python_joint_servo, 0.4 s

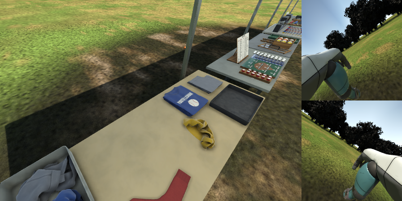R joints 140 80 -61 129 -126 96 -119, 635 -441 1208, 46 -21 -86, 78 -37 50, 50, tips 21 10 153, 21 106 155, 9 54 93. L joints 149 80 -70 129 55 -95 61, 636 445 1206, 45 22 -87, -79 -37 -50, 50, tips 21 -10 153, 21 -106 154, 9 -54 93. Torso joints 258. Base. Camera -470 -1173 1615, -36 -64 -68, -87 48 1
right.servo_j([2.449, 1.391, -1.065, 2.257, -2.195, 1.674, -2.073])
right.gripper.move(0.050)
right.move_thumb(0.021, 0.010, 0.153)
right.move_index(0.021, 0.106, 0.155)
right.move_middle(0.009, 0.054, 0.093)
left.servo_j([2.594, 1.401, -1.226, 2.251, 0.959, -1.650, 1.066])
left.gripper.move(0.050)
left.move_thumb(0.021, -0.010, 0.153)
left.move_index(0.021, -0.106, 0.154)
left.move_middle(0.009, -0.054, 0.093)
torso.move(0.258)
base.move(0.000, 0.000, 0.000)

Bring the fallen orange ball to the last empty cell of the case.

right.servo_j([2.448, 1.393, -1.065, 2.256, -2.194, 1.672, -2.074])
left.servo_j([2.594, 1.399, -1.226, 2.252, 0.958, -1.653, 1.068])
base.move(0.124, -0.003, -0.106)
